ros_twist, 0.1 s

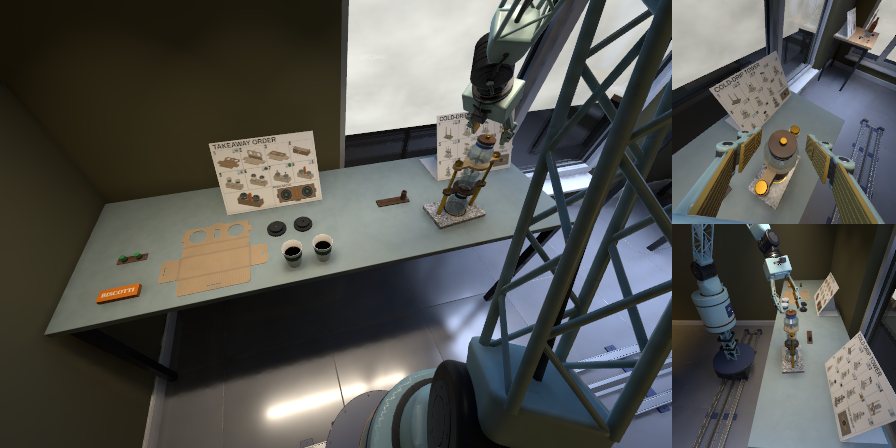R 722 -494 390, 32 -57 -76, -87 -50 0, 86. Base. Camera 56 191 847, 64 -16 -75, -24 -97 0

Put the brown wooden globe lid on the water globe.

twist: {linear: {x: -0.063, y: 0.098, z: 0.130}, angular: {x: -0.03, y: -0.01, z: 0.01}}
gripper: {position: 0.095}
cmd_vel: {linear: {x: 0.000, y: 0.000}, angular: {z: 0.00}}
